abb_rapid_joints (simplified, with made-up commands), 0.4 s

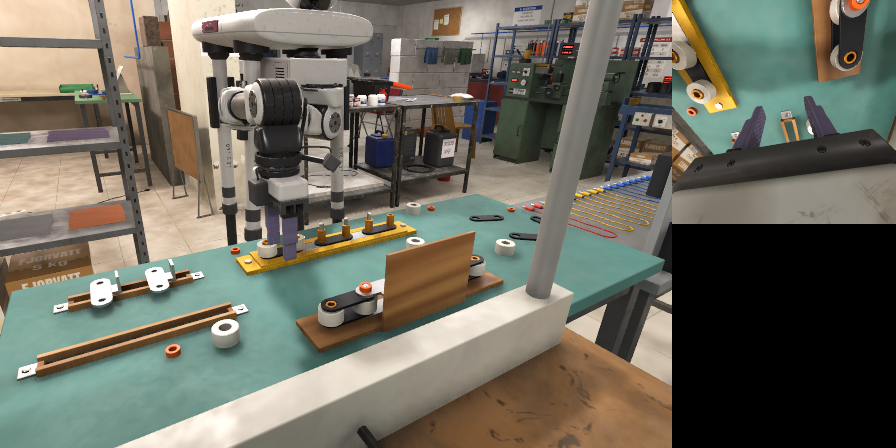R joints 69 101 -88 59 -82 97 -95, 744 -411 111, 0 0 -100, 100 -9 0, 55. Torso joints 585. Base. Camera 1287 -697 399, -75 54 -38, 58 81 2
MoveAbsJ [69.0,100.7,-88.1,58.6,-81.9,97.2,-94.6], v10, fine, tool0;
g_MoveTo 54.7;
Set_torso [585.4];
Set_base [0.0,0.0,0.0];

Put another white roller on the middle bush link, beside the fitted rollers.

MoveAbsJ [69.0,100.6,-88.1,58.4,-81.9,97.2,-94.8], v150, fine, tool0;
Set_base [18.7,-50.1,0.0];
